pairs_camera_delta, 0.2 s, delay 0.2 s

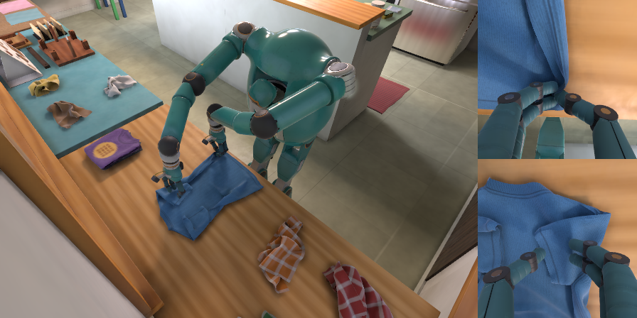R -255 130 1141, -5 75 66, -70 -50 51, 32, tips 0 -25 146, 12 24 147, -12 24 147. L -95 -32 1329, 0 67 74, -69 -54 48, 0, tips 0 4 140, 12 -7 144, -12 -8 143. Base. Camera 1761, 0 -67 -74

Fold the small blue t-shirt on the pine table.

R: position x=+0 y=+0 z=+0 grip=-1 thumb thumb_x=+0 thumb_y=+0 thumb_z=+0 index index_x=+0 index_y=+0 index_z=+0 middle middle_x=+0 middle_y=+0 middle_z=+0 | L: position x=+3 y=+3 z=+0 rotation rx=+0.0 ry=+0.1 rz=-0.1 thumb thumb_x=+0 thumb_y=-17 thumb_z=-10 index index_x=+0 index_y=+16 index_z=-7 middle middle_x=+0 middle_y=+16 middle_z=-7
